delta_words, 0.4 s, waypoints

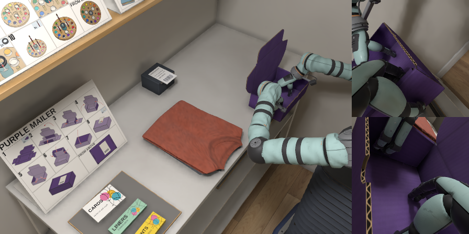R 485 1126 1219, -1 100 0, -100 -1 -9, 69, tips 12 -2 105, 17 78 106, 3 82 105. L 429 1112 1091, -3 100 -3, -63 -4 -77, 25, tips 13 -23 104, 18 -61 105, 3 -61 106. Base. Camera 1140, 0 72 69, 100 0 0

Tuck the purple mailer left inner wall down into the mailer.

R right 1 down 11 away 1 tipright 1 close 15t501513501i500493501m500496501 L left 4 down 1 near 4 tipaway 10 tipright 8 close 19t501488497i500509498m500510497 B500500500
